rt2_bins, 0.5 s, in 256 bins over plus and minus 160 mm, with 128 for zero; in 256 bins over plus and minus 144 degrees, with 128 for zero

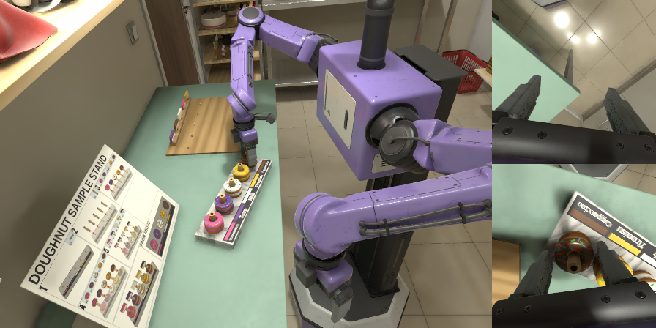R 376 -135 63, 0 0 -100, -19 98 0, 66. L 334 440 171, 0 0 -100, -34 94 0, 94. Base. Camera 472 741 780, -7 -76 -65, -98 18 -10

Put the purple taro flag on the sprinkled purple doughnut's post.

0 172 90 164 128 128 124 76 128 128 128 128 128 128 0 128 128 128
